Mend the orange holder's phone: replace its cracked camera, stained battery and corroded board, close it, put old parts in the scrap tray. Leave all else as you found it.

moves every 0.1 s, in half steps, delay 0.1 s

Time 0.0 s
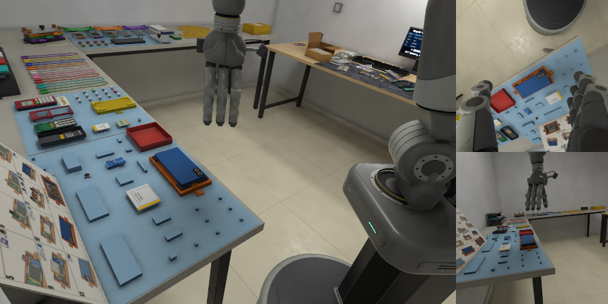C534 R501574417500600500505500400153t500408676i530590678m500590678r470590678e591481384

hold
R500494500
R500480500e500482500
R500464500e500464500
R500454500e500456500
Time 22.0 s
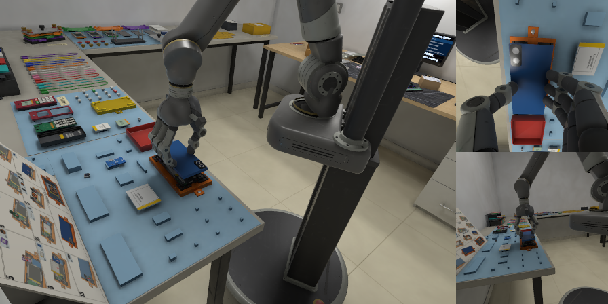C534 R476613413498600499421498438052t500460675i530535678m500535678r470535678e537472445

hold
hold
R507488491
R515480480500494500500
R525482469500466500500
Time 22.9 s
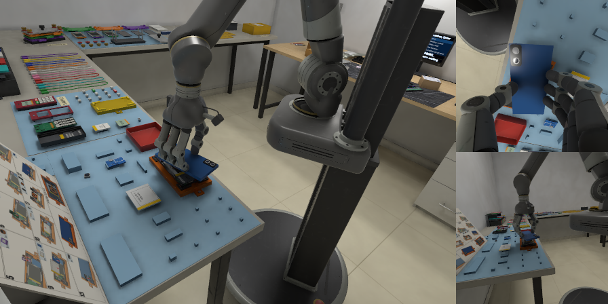C534 R484610402499600498457498410052t500460675i530535678m500535678r470535678e542471444

R549500440500426498500
R547500440500426498500
R547500440500426500500
R544504444500426500500
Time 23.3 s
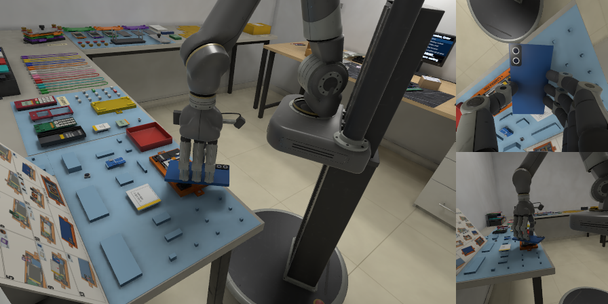C534 R494610389500600498513498401052t500460675i530535678m500535678r470535678e541471441

R541512449500428500500
R534532456498442498500
R527548465498460498500
R515552480500480500500
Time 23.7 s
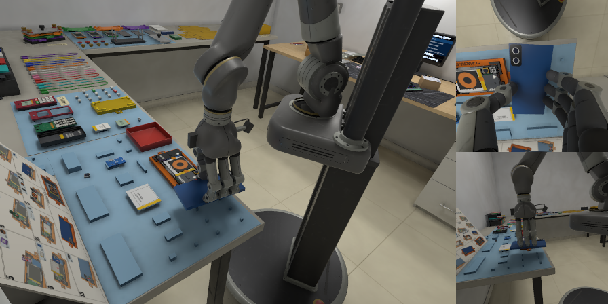C534 R502615378501600499558498419052t500460675i530535678m500535678r470535678e534475437

R507546493
R502532498
R500520502498502500500
R500514502
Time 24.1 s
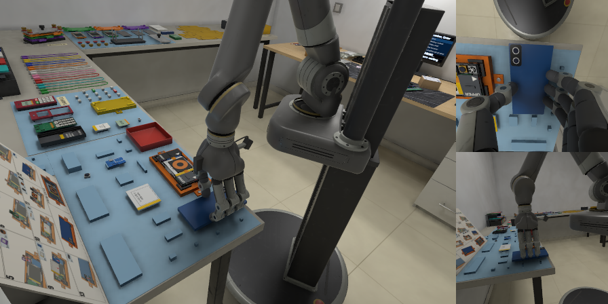C534 R504624376501600499562498422052t500460675i530535678m500535678r470535678e529478434

R500510500
R500504500
hold
hold
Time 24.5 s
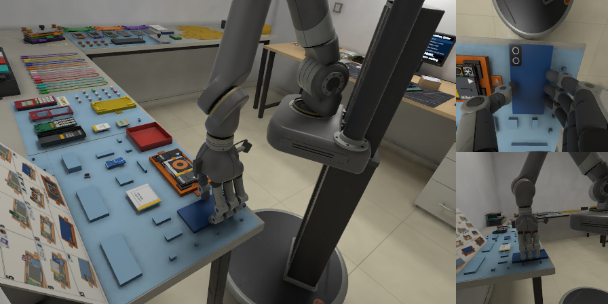C534 R504625376501600498562498422052t500460675i530535678m500535678r470535678e528479433

Rt500524493i500486496m500485496r500486496
R500500500t500514497i500494498m500494498r500494498
R500498500t500502500i500503499m500503499r500503499
R500496500t500497501i500506500m500506500r500506500
R502490500t500496501i500506500m500506500r500506500
R500486500
R500484500t500498500r500501500
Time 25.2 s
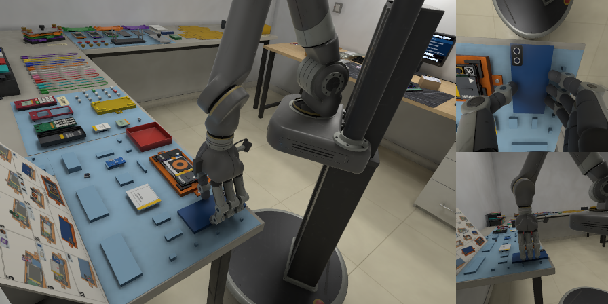C534 R504624376501600498562498422059t500458676i530540678m500540678r470540678e529478434

R500484500
R500482502i500499500m500499500
R500482500
R500490500
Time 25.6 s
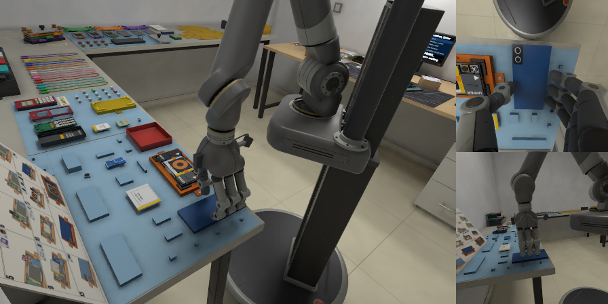C534 R504620377501600498562498422061t500457676i530541678m500541678r470541678e532476436

hold
hold
R493488509500502500500t500504500i500496500m500496500r500496500
R485478522500510500500t500512500i500488500m500488500r500488500
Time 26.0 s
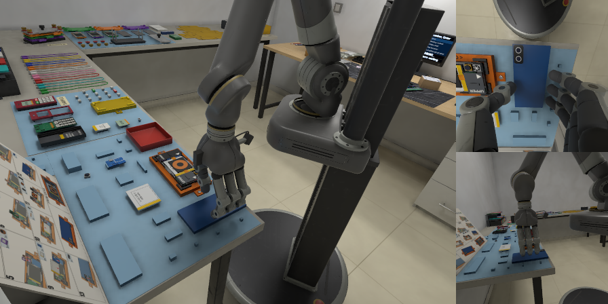C534 R503619377501600499562498421060t500457676i530540678m500540678r470540678e533476437

R475482535500538500500m500488500r500488500
R466490544500564500500t500501500i500499500m500499500r500499500
R458496553502578500500t500508498i500496499m500496499r500497499
R453500562502580500500t500503500i500497500m500497500r500497500
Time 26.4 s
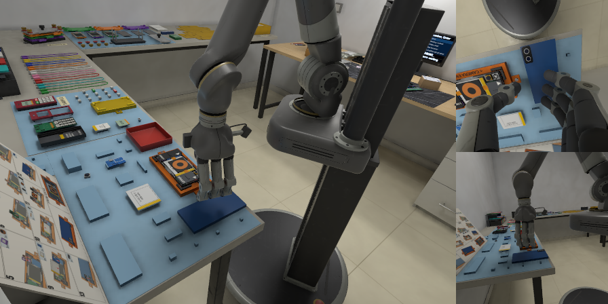C534 R496616387501600498524498403044t500465676i530532678m500532678r470532678e536473440

R450500566500580500500t500507498m500496499
R450500568500580500500t500516495i500492498m500491498r500491498
R450500566502578500500t500502500i500499500m500499500r500499500
R453500564502578500500t500509498i500495499m500495499r500495499
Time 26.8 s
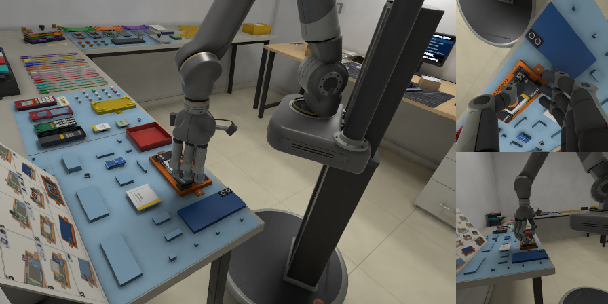C534 R485616401500600499464499407025t500477673i530525677m500525677r470525677e537473443

R458502557502578500500t500493503i500502501m500503501r500502501
R463506547500572500500i500502501r500502501
R471514536500546500500
R480522527502520502500t500497501
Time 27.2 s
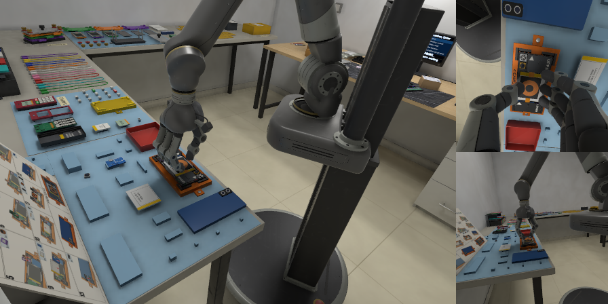C534 R477617412500600499423499436032t500471675i530527678m500527677r470527678e534474444

R490520515502506502500
R497516504
R500512500
R500510498
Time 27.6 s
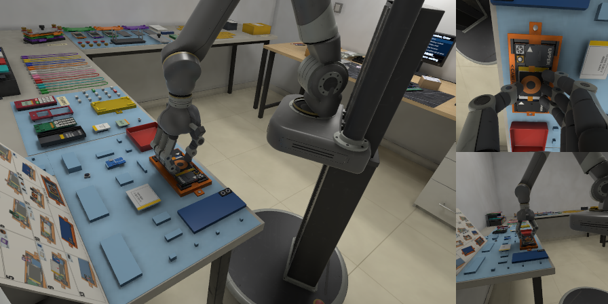C534 R476621414499600499421499438033t500471676i530527678m500527677r470527678e531475443

hold
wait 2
Rt500504500i500496500m500496500r500495500
hold
Ri500496500
